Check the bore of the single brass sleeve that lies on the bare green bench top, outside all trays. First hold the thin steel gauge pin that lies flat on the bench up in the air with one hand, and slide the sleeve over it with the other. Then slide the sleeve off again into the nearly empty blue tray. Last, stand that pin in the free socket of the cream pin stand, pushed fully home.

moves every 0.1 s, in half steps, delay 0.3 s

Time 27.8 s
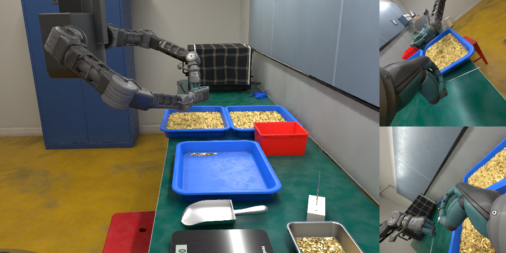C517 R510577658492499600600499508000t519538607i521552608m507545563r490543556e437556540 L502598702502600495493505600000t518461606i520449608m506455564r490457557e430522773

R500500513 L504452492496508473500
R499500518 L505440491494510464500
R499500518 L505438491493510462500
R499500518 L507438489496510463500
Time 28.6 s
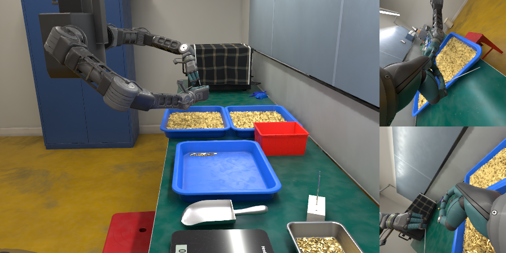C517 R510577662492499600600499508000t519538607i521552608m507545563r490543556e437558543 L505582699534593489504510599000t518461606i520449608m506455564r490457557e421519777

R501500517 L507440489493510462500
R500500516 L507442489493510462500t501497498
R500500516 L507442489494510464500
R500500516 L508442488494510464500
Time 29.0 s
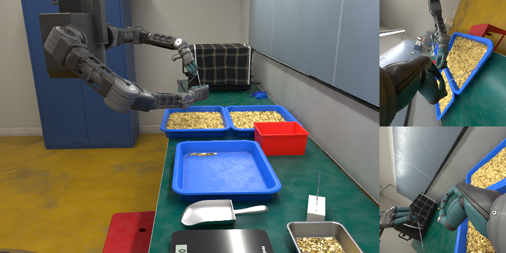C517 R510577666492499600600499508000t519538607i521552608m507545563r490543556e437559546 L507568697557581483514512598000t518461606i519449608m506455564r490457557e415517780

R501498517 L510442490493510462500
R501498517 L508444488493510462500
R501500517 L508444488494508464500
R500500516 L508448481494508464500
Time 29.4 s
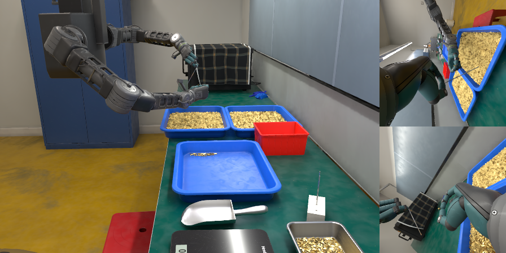C517 R510577669492499600600499508000t519538607i521552608m507545563r490543556e437561549 L510555694574562475524511596000t518461606i519449607m506455564r490457557e410516781

R498500517 L506454469494510464500
R500500516 L500470452495510465500
R503500516 L496484437496508470500
R501498517 L494498428496506475500
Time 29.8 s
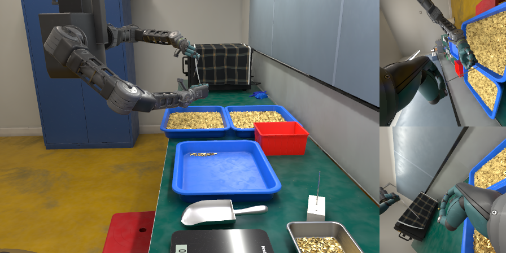C517 R510577673492499600600499508000t519538607i521552608m507545563r490543556e437563552 L512543691586540467533507594000t518461606i519449607m506455564r490457557e408515782

R500498516 L493504431497506480500
R499500508 L495504458497504487500
R500500503 L497502484
hold
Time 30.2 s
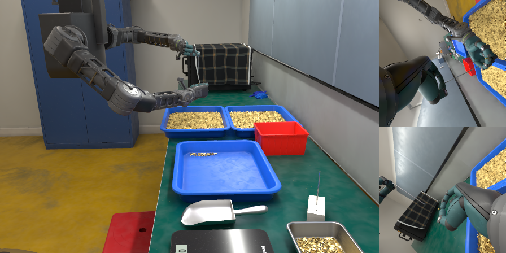C517 R510577676492499600600499508000t519538607i521552608m507545563r490543556e437564555 L511540677590521462539503592000t518461606i519449607m506455564r490457557e413517780

hold
hold
B500497500
B501492500
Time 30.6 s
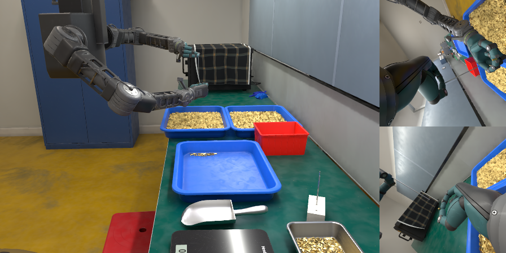C517 R510577677492499600600499508000t519538607i521552608m507545563r490543556e437565556 L511540674590517460540502592000t518461606i519449607m506455564r490457557e416519779

B502486500
B502479499
B503473499
B504468499
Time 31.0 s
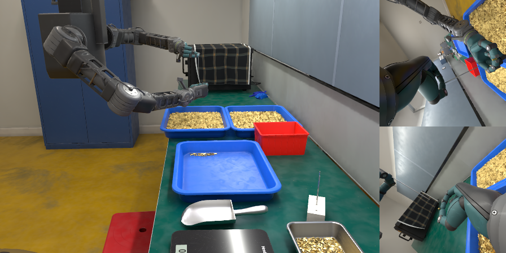C517 R510577676492499600600499508000t519538607i521552608m507545563r490543556e437565555 L511540672590517460540502592000t518461606i519449607m506455564r490457557e416519778

B504463499
B504457499
L499500498 B506452499
B507448499
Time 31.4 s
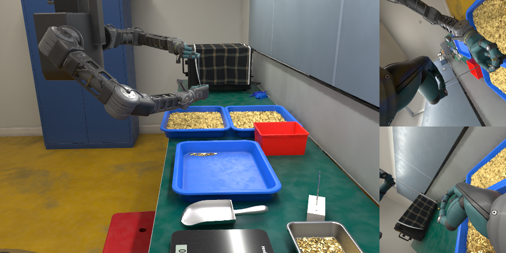C517 R510577663492499600600499508000t519538607i521552608m507545563r490543556e437565544 L511540660590517460540502592000t518461606i519449607m506455564r490457557e417519767

B507444498
B507440498
B507436498
B508433499
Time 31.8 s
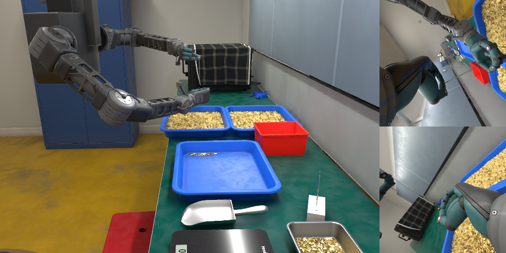C517 R510577642493499600600499507000t519538607i521552608m507545563r490543556e437565524 L511540639590517460541502591000t518461606i519449607m506455564r490457557e417519748

B509430498
B509428498
B509426498
B510425498
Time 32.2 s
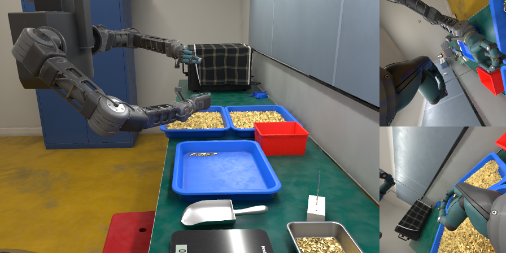C517 R510577614493499600600499507000t519538607i521552608m507545563r490543556e436565497 L511540611590517459541502591000t518461606i519449607m506455564r490457557e418519721

B510425498
B510424498
R500500500502500499500 B510424498
B510425498
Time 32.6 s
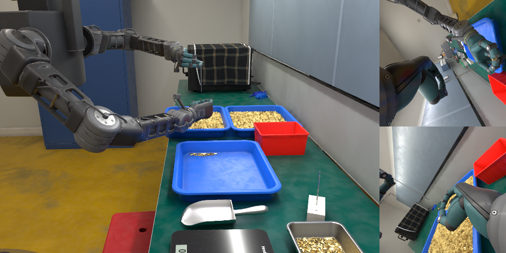C517 R510577582494499600600499506000t519538607i521552608m507545563r490543556e436565466 L511540578589517459542502591000t518461606i519449607m506455564r490457557e419519689

B510426498
B510427498
B509429498
B509432498
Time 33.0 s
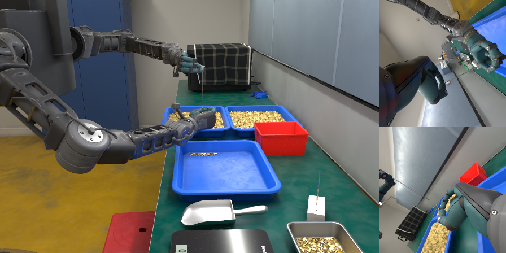C517 R511577549494499600600499506000t519538607i521552608m507545563r490543556e436565433 L512540545589517458542502591000t518461606i519449607m506455564r490457557e419519657

B510435499
B509439499
B508443499
B508447498
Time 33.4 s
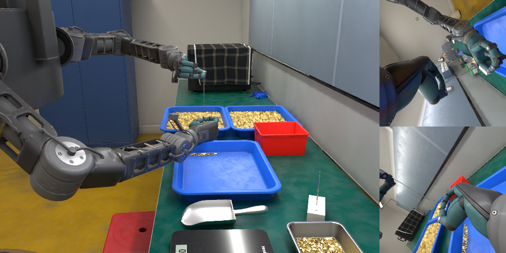C517 R511577518495499600600499505000t519538607i521552608m507545563r490543556e435565403 L512540515589517458543502590000t518461606i519449607m506455564r490457557e420519627

B507451498
B506455499
B506460499
B505466499
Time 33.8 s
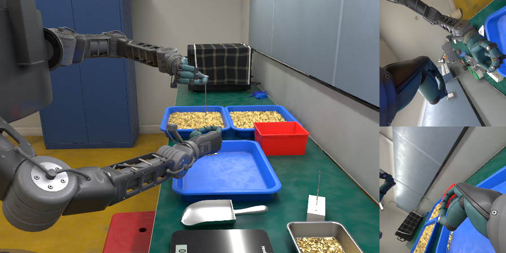C517 R511577494495499600600499505000t519538607i521552608m507545563r490543556e435565378 L512540491589517457543502590000t518461606i519449607m506455564r490457557e421519602

B504472499
B504478500
B503484500
B501489500
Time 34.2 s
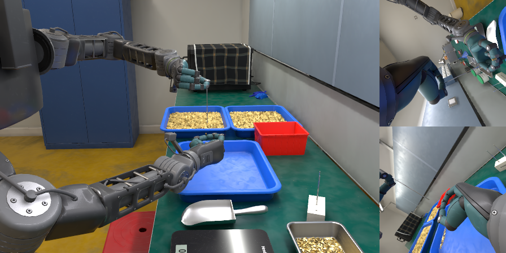C517 R511577477496499600600499504000t519538607i521552608m507545563r490543556e435565361 L512540474589517457543502590000t518461606i519449607m506455564r490457557e421519584

hold
hold
hold
hold
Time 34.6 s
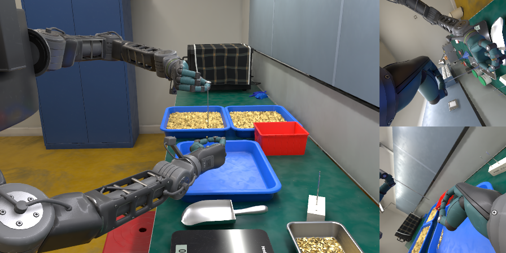C517 R511577471496499600600499504000t519538607i521552608m507545563r490543556e435565353 L512540467589517457543502590000t518461606i519449607m506455564r490457557e421519577

hold
hold
hold
hold
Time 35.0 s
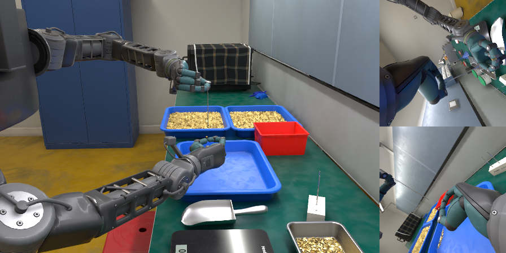C517 R511577471496499600600499504000t519538607i521552608m507545563r490543556e435565353 L512540468589517457543502590000t518461606i519449607m506455564r490457557e421519577

R502490496499500498500
R502480493496500498500
R507474492496500498500
R505476493496500498500
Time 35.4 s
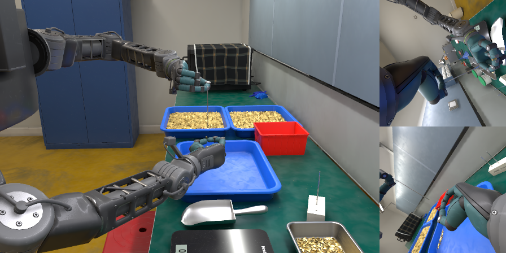C517 R511577471496499600600499504000t519538607i521552608m507545563r490543556e435565353 L512540468589517457543502590000t518461606i519449607m506455564r490457557e421519577

R503484495
hold
hold
hold
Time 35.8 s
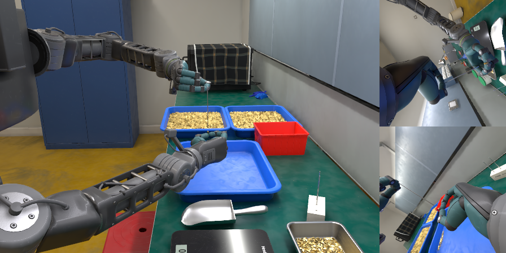C517 R512572470496502600600497504000t519538607i521552608m507545563r490543556e434564351 L512540468589517457543502590000t518461606i519449607m506455564r490457557e421519577

R501496502
R500492503
R500492503
hold
hold
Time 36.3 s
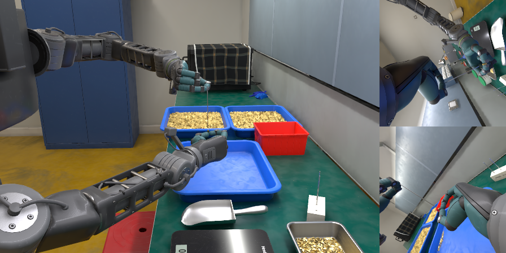C517 R512571470496502600600497504000t519538607i521552608m507545563r490543556e434564351 L512540468589517457543502590000t518461606i519449607m506455564r490457557e421519577

hold
R502498499
R500494497
R500490497
R500488500
R498488501
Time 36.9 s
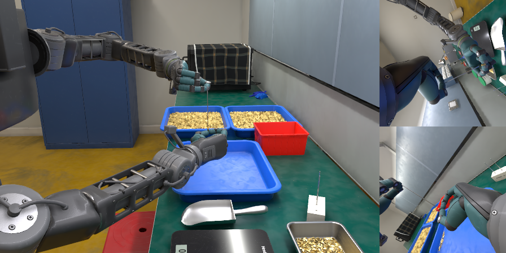C517 R512570470496502600600497504000t519538607i521552608m507545563r490543556e434564351 L512540468589517457543502590000t518461606i519449607m506455564r490457557e421519577

R498488501
R500488500
R500488500
R500488500
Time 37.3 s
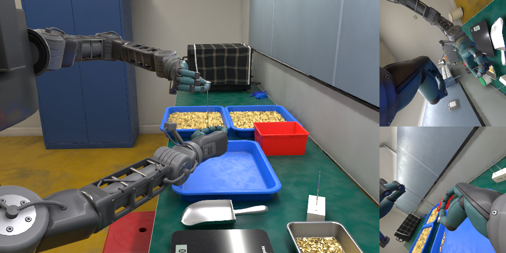C517 R512568470496502600600497504000t519538607i521552608m507545563r490543556e434565351 L512540468589517457543502590000t518461606i519449607m506455564r490457557e421519577

R500488500
R500488500
R498488501
R498488501
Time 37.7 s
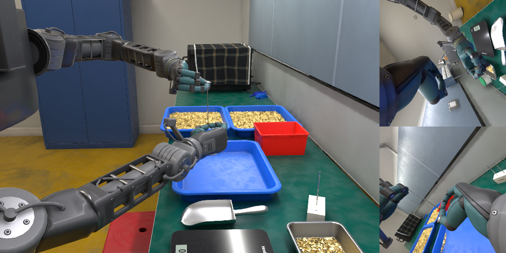C517 R512566470496502600600497504000t519538607i521552608m507545563r490543556e433565351 L512540468589517457543502590000t518461606i519449607m506455564r490457557e421519577

R500486500
R500486500
R500488500
R500488500
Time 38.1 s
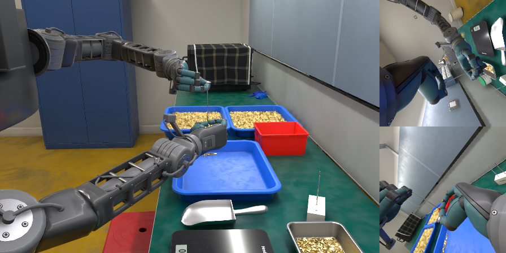C517 R512563470496502600600497504000t519538607i521552608m507545563r490543556e433566351 L512540468589517457543502590000t518461606i519449607m506455564r490457557e421519577

R500490500
R500494500
hold
hold
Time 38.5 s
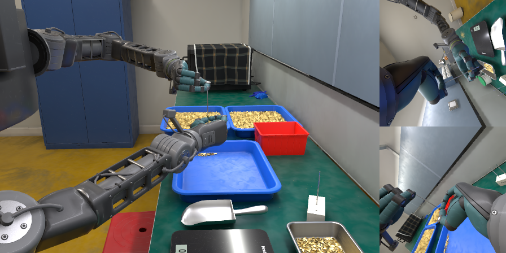C517 R512561470496502600600497504000t519538607i521552608m507545563r490543556e433566352 L512540468589517457543502590000t518461606i519449607m506455564r490457557e421519577

R500504500
R500510500
R500516500
R500516500
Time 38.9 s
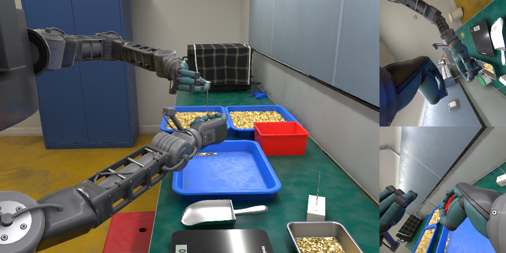C517 R512560470496502600600497504000t519538607i521552608m507545563r490543556e432567352 L512540468589517457543502590000t518461606i519449607m506455564r490457557e421519577

R502514499
R502514499
R502516499
R500514500
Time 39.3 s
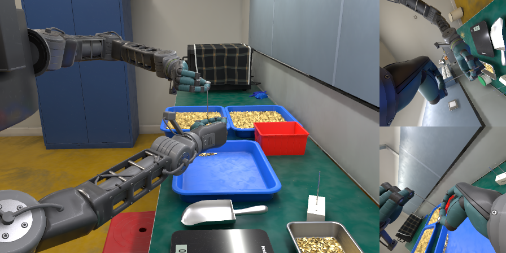C517 R512563470496502600600497504000t519538607i521552608m507545563r490543556e433566351 L512540468589517457543502590000t518461606i519449607m506455564r490457557e421519577

R500516500
R500518500
R500520500
R500522500
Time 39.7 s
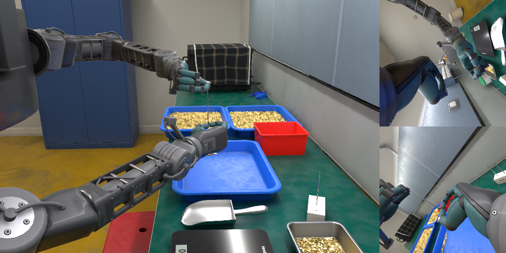C517 R512566470496502600600497504000t519538607i521552608m507545563r490543556e433565351 L512540468589517457543502590000t518461606i519449607m506455564r490457557e421519577

R500526500
R500532500497500500500
R500538500489500499500
R501536502479500499500
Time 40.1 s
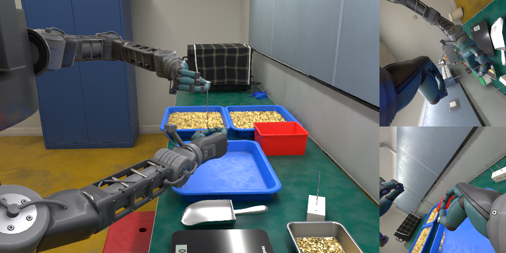C517 R512570470496502600600497504000t519538607i521552608m507545563r490543556e434564351 L512540468589517457543502590000t518461606i519449607m506455564r490457557e421519577

R501532502469498499500
R501524504463498499500
R503520503461498496500
R501518504461500496500
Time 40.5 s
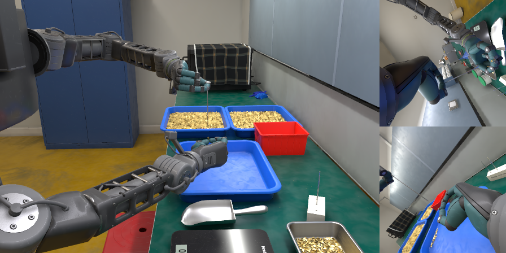C517 R512578470496512599600497505000t519538607i521552608m507545563r490543556e434564351 L512540468589517457543502590000t518461606i519449607m506455564r490457557e421519577

R501516504462500497500 L500500503
R501516504462500497500 L502498506
R503516503462498497500 L503496507
R501516504460498499500 L502496506
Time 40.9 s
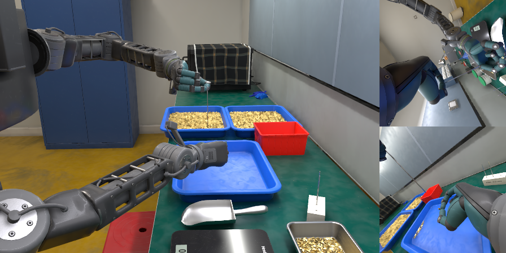C517 R513583470495539592600496507000t519538607i521552608m507545563r490543556e433567354 L512540468589517457543502590000t518461606i519449607m506455564r490457557e421519577

R502518506460500499500 L502498506
R501520507462500497500 L502500506
R501520507462498497500 L502498506
R501518507462498497500 L502498506
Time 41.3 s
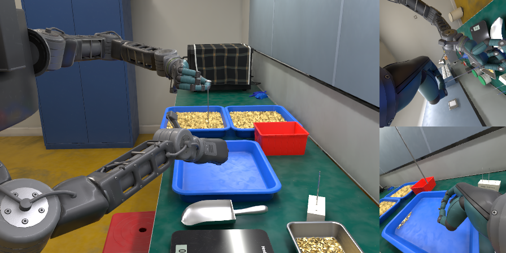C517 R513588471495563578600497508000t519538607i521552608m507545563r490543556e436565357 L513539469589517457543502590000t518461606i519449607m506455564r490457557e421519577

R501518507462500497500 L502498506
R501520507460500499500e528468534 L501498507
R501520507460500499500e527466540 L501496507
R501522507462498497500e522470544 L502498506
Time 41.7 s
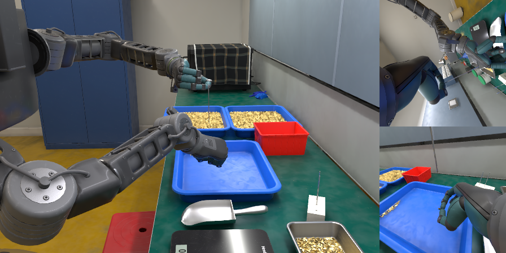C517 R513593471497582558599497510000t519538607i521552608m507545563r490543556e441560362 L513539470589517457543502590000t518461606i519449607m506455564r490457557e420519577

R499524508462498497500e519472549 L502498506
R499528508462498497500e520466551 L502498506e496508501
R501534507465500498500e517472553 L503498507
R502542506469500499500 L503500507
